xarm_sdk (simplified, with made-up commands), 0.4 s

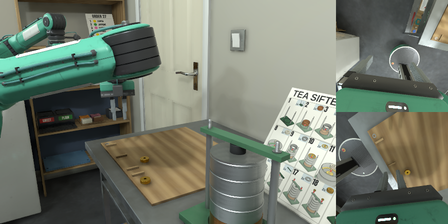R 493 -111 154, 1 -1 -100, 95 -32 1, 24. L 390 309 274, 0 0 -100, 0 -100 0, 110. Base. Camera 164 -1005 419, 49 83 -26, 86 -51 -2
right.set_servo_cartesian([493.1, -111.1, 153.6, 179.5, 0.3, 71.1])
right.set_gripper_position(184)
left.set_servo_cartesian([389.6, 308.6, 274.5, -179.9, 0.1, 0.1])
left.set_gripper_position(850)
base.move(0.0, 0.0, 0.0)

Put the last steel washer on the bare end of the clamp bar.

right.set_servo_cartesian([482.7, -18.6, 112.4, 179.8, -0.1, 82.0])
left.set_servo_cartesian([389.6, 309.1, 274.3, -180.0, 0.1, 0.1])
base.move(0.0, -0.1, 0.0)
